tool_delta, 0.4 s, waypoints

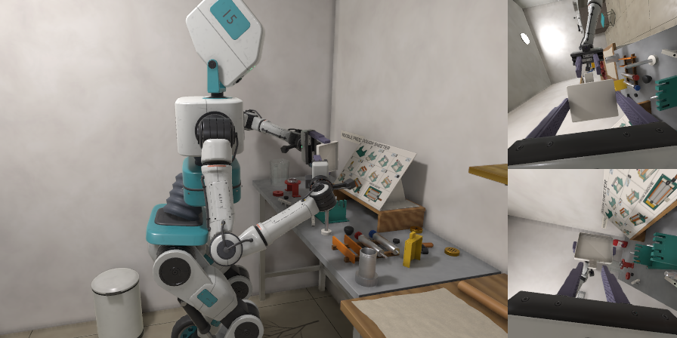R 214 298 1232, 9 -12 99, 6 99 12, 45. L 259 287 1310, 31 10 -95, 6 99 12, 109. Base. Camera 536, 0 24 97, 100 1 0

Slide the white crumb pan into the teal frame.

R500500526500500500500 L500500500500500500495 B500500500
